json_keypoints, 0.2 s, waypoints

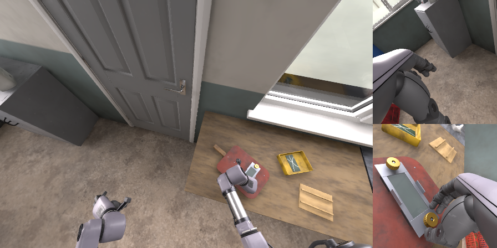R 201 -361 63, 0 0 -100, -56 -83 0, 33, tips 12 22 124, 23 70 125, 5 71 125, -11 40 60, -27 37 55. L 294 325 179, 13 2 -99, -61 -79 -9, 96, tips 15 12 123, 26 -105 124, 5 -106 125, -16 -106 122, -40 -102 103. Base. Head -15 63. Camera 221 -16 952, 44 -12 -89, -26 -97 0
{"right": {"points": [201.6, -361.2, 183.1, 216.3, -338.6, 63.1, 186.4, -382.9, 63.0], "thumb": [11.6, 22.1, 123.6], "index": [22.6, 70.4, 124.9], "middle": [5.0, 70.6, 125.4], "ring": [-11.5, 40.3, 60.0], "little": [-27.1, 37.5, 54.9]}, "left": {"points": [278.6, 323.2, 298.1, 258.1, 279.4, 173.9, 329.2, 370.5, 184.3], "thumb": [15.0, 12.0, 123.1], "index": [25.9, -105.4, 124.4], "middle": [5.0, -106.2, 125.3], "ring": [-16.1, -106.4, 121.7], "little": [-39.7, -102.0, 103.2]}, "base": [0.0, 0.0, 0.000], "head": [-0.261, 1.099]}

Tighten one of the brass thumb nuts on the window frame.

{"right": {"points": [200.9, -360.1, 201.1, 218.8, -335.2, 81.0, 184.1, -386.7, 81.2], "thumb": [14.6, 18.1, 124.4], "index": [23.2, 75.0, 125.8], "middle": [5.0, 75.2, 125.4], "ring": [-11.5, 39.9, 64.3], "little": [-27.1, 37.5, 58.9]}, "left": {"points": [278.6, 323.1, 298.0, 258.1, 279.5, 173.8, 329.2, 370.5, 184.2]}, "base": [-0.1, -0.2, 0.000]}
